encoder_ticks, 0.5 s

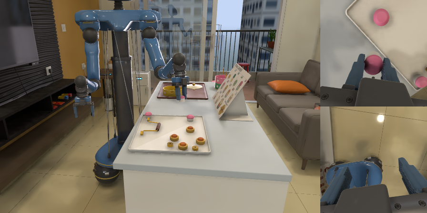R joints 9 4 111 0 -112 -9, 450 -271 789, 5 0 -100, 0 -100 0, 94. L joints 10 41 80 0 -109 12, 672 321 938, 21 4 -98, 38 -92 4, 35. Torso joints 607. Base. Camera 1967 -37 1361, -93 16 -34, 18 98 -1
2147,2090,3312,2052,773,1949,94,2162,2515,2963,2047,803,2189,35,607,0,0,2048

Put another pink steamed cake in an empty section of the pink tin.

2147,2091,3312,2052,774,1949,94,2190,2494,3008,2055,800,2165,33,607,0,0,2048
